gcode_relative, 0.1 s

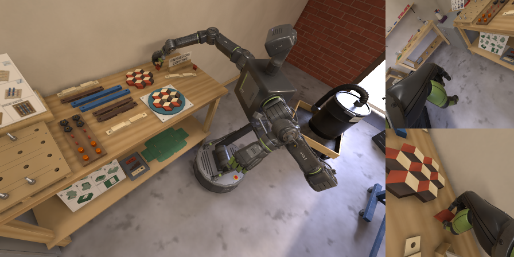R 561 -554 72, -8 -17 -98, 90 -43 0, 16, tips 15 25 124, 15 69 125, 6 44 67, -10 41 60, -21 39 55. L 335 429 282, 1 0 -100, -97 -26 -1, 29, tips 14 -16 124, 15 -77 125, 6 -43 74, -10 -41 66, -21 -39 59. Base. Camera 647 678 889, -23 -57 -79, -97 20 14

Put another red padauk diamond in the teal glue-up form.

T1 G91 G1 X-4.7 Y20.6 Z0.2 A0.0 B-0.1 C3.5 S1.8
T2 G91 G1 X0.0 Y0.0 Z0.0 A0.0 B0.0 C0.0 S29.1
